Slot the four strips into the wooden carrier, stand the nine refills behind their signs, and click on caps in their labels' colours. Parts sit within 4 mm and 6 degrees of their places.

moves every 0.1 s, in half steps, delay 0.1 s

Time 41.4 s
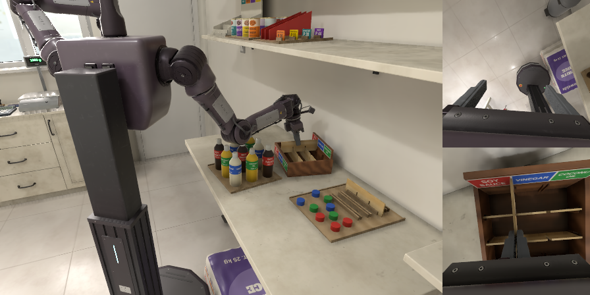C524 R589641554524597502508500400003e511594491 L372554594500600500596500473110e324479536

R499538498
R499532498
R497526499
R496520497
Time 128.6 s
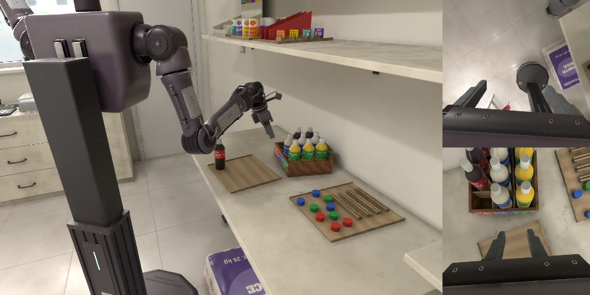C524 R548617531537593506515501401040e478587455 L359537588500600500596500472110e311462530

R391500514500484500500
R391500514498482501500
R393498513499484503500
R394498515501484502500
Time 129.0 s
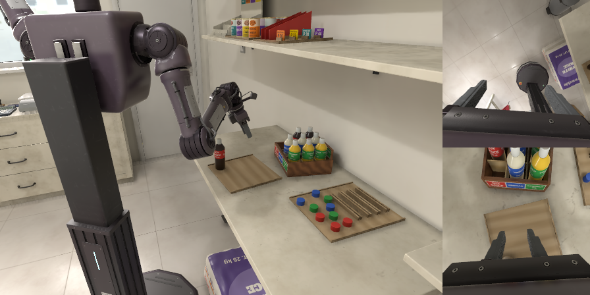C524 R521617535536593511529500404040e481583442 L359537588500600500596500472110e311462530

R396500514500484500500e533486491
R406500511500486500500e537488503
R429498509500488500500
R454498506500492500500
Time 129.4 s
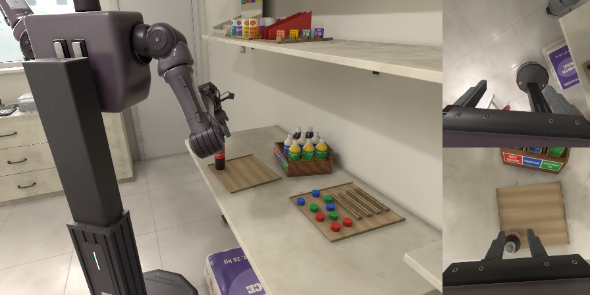C524 R501617538535593514538500408040e488580441 L359537588500600500596500472110e311462530

R479498503
R496500500
R499500498
hold
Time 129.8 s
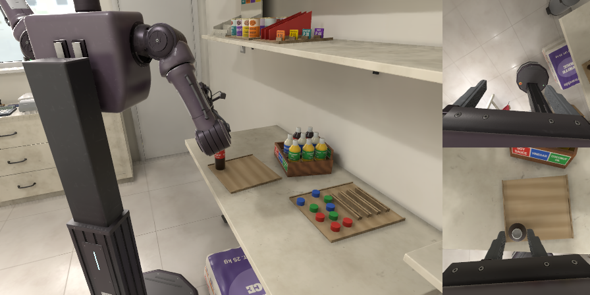C524 R494617539534593515541500409040e491580443 L359537588500600500596500472110e311462530

R501502497
R502522499
R504544500
R504542498
R501528497
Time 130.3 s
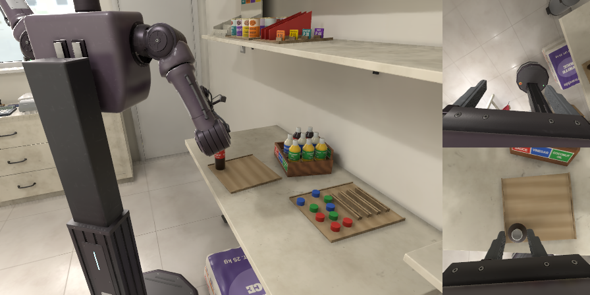C524 R495622539534593515541500409040e491580442 L359537588500600500596500472110e311462530

R499512498
hold
R501500497
R501500497501500502460
